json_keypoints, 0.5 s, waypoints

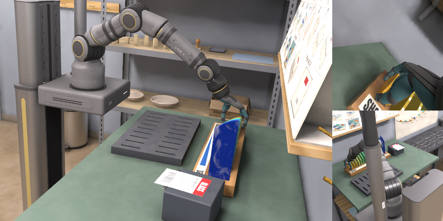R 653 -54 50, 1 1 -100, 99 13 1, 42, tips 13 12 105, 17 58 104, 3 75 106. Base. Camera 704 -1255 498, -23 91 -34, 96 27 8
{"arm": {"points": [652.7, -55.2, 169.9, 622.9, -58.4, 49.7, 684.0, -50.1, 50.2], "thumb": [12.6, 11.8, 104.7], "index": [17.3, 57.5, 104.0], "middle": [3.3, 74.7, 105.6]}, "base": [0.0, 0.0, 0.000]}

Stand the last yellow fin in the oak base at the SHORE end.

{"arm": {"points": [652.5, -55.5, 170.1, 613.0, -59.9, 49.8, 693.5, -49.0, 50.4], "thumb": [12.6, 0.6, 104.7], "index": [17.4, 73.3, 105.0], "middle": [3.2, 85.1, 105.6]}, "base": [0.2, 0.1, 0.000]}
